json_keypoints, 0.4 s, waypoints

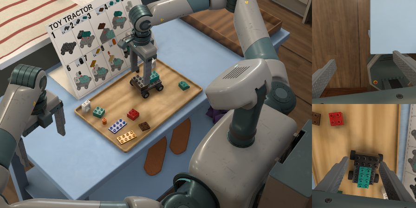R 581 -264 97, 1 0 -100, 95 -30 0, 69. L 518 251 248, 0 0 -100, 0 -100 0, 128. Camera -217 749 1358, 39 -55 -74, -79 -61 3
{"right": {"points": [580.5, -264.0, 217.0, 538.5, -250.3, 96.8, 623.9, -276.9, 97.2]}, "left": {"points": [518.2, 250.9, 368.1, 517.9, 177.0, 248.0, 517.8, 325.0, 248.2]}}

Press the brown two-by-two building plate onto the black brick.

{"right": {"points": [470.4, -143.7, 173.8, 443.6, -132.5, 53.8, 496.4, -155.2, 53.7]}, "left": {"points": [518.0, 251.7, 367.6, 517.9, 177.8, 247.5, 517.8, 325.8, 247.6]}}
